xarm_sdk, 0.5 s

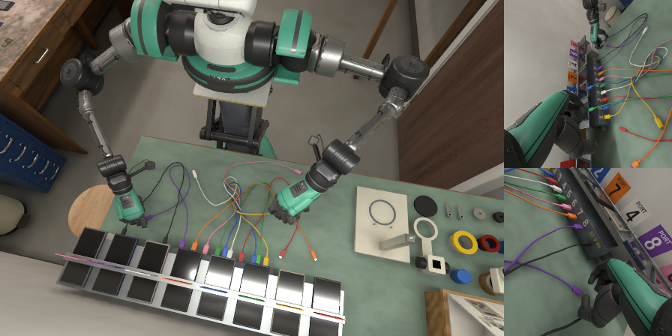R 533 -201 29, 8 -5 -100, 84 55 4, 11, tips 18 28 107, 18 66 108, 7 44 74, -10 40 66, -22 39 59. L 483 281 230, 33 15 -93, -42 91 0, 14, tips 17 -26 106, 17 -68 108, 6 -44 75, -10 -40 66, -21 -39 60. Base. Camera 672 218 909, -41 -9 -91, -20 98 0
right.set_servo_cartesian([533.0, -200.6, 29.4, 177.9, 4.9, 122.9])
right.set_gripper_position(101)
right.move_thumb(17.7, 28.1, 106.7)
right.move_index(17.9, 65.6, 108.2)
right.move_middle(6.5, 43.5, 74.4)
right.move_ring(-9.7, 40.0, 65.9)
right.move_little(-21.6, 39.0, 59.4)
left.set_servo_cartesian([482.7, 280.9, 230.3, -179.9, 21.5, -154.9])
left.set_gripper_position(128)
left.move_thumb(17.3, -26.4, 106.5)
left.move_index(17.4, -67.9, 107.7)
left.move_middle(6.3, -43.6, 74.5)
left.move_ring(-9.7, -40.0, 66.3)
left.move_little(-21.3, -38.7, 59.6)
base.move(0.0, 0.0, 0.0)

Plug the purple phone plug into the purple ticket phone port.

right.set_servo_cartesian([529.6, -192.4, -5.8, 177.9, 4.9, 123.4])
right.set_gripper_position(102)
right.move_thumb(17.7, 28.5, 106.7)
right.move_index(17.9, 65.7, 108.2)
right.move_middle(6.5, 43.5, 74.5)
right.move_ring(-9.8, 40.0, 66.0)
right.move_little(-21.4, 38.9, 59.3)
left.set_servo_cartesian([482.7, 281.1, 230.2, -179.9, 21.5, -154.9])
left.set_gripper_position(133)
left.move_thumb(16.7, -25.8, 106.0)
left.move_index(17.5, -68.0, 107.4)
left.move_middle(6.4, -43.7, 73.8)
left.move_ring(-9.9, -40.2, 65.6)
left.move_little(-21.6, -39.5, 58.9)
base.move(0.0, -0.1, 0.0)
